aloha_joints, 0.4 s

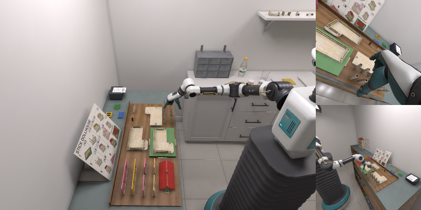R joints 5 57 90 47 -59 16, 464 -560 174, 0 0 -100, 97 -24 0, 71, tips 15 -12 123, 15 104 124, 6 44 75, -10 40 66, -21 39 60. Torso joints 457. Base. Camera 761 528 1119, -13 -76 -63, -99 17 0
[0.093, 0.987, 1.564, 0.822, -1.031, 0.273, 0.74, 0.015, -0.012, 0.123, 0.015, 0.104, 0.124, 0.006, 0.044, 0.075, -0.010, 0.040, 0.066, -0.021, 0.039, 0.060, 0.457, 0.000, 0.000, 0.000]

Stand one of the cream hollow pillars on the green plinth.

[0.094, 0.952, 1.539, 0.787, -1.018, 0.273, 0.58, 0.015, 0.000, 0.124, 0.015, 0.092, 0.125, 0.006, 0.044, 0.075, -0.010, 0.041, 0.066, -0.021, 0.039, 0.060, 0.457, 0.000, 0.000, 0.000]
